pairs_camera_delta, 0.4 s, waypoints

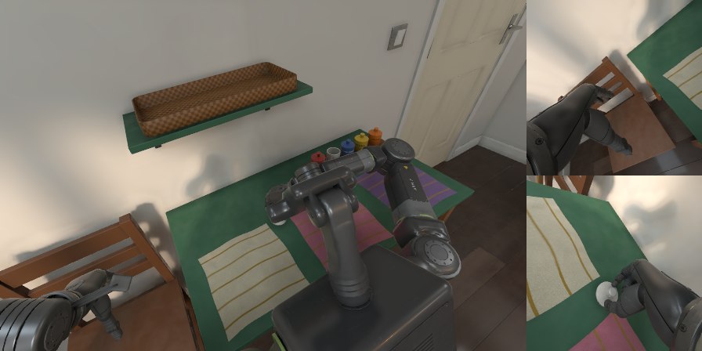R 52 133 806, 10 75 66, -85 -28 44, 17, tips 15 25 125, 15 69 125, 6 44 74, -10 41 66, -22 39 60. L -307 269 489, 10 74 66, 48 54 -69, 96, tips 15 12 123, 21 -106 124, 4 -106 125, -13 -107 122, -28 -104 102. Base. Camera 1416, -10 -75 -66

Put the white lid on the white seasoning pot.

R: position x=+0 y=+0 z=+0 grip=-13 thumb thumb_x=+0 thumb_y=+10 thumb_z=+0 index index_x=+0 index_y=-7 index_z=+0 middle middle_x=+0 middle_y=+0 middle_z=-1 ring ring_x=+0 ring_y=+0 ring_z=-1 little little_x=+0 little_y=+0 little_z=+0 | L: position x=+0 y=+0 z=+0 | base forward=+0 left=+0 turn_left=+0.0
